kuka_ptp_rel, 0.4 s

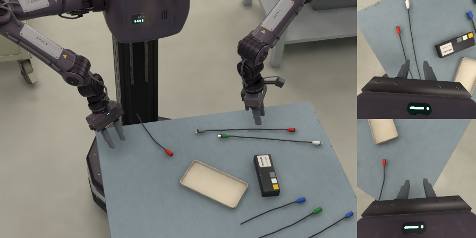R joints -51 120 21 136 -25 -24 113, 406 -189 99, 43 25 -87, 50 -87 0, 36. L joints 105 60 -119 120 -76 -19 23, 437 297 106, 22 20 -95, 80 -59 6, 36. Torso joints 735. Camera 1626 -395 1591, -63 21 -75, 29 96 3

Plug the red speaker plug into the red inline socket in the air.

R: PTP_REL {A1 0.10, A2 0.03, A3 0.04, A4 0.00, A5 -0.11, A6 0.10, A7 0.11}
L: PTP_REL {A1 -1.11, A2 4.93, A3 -3.98, A4 -7.48, A5 -0.32, A6 -4.21, A7 1.81}
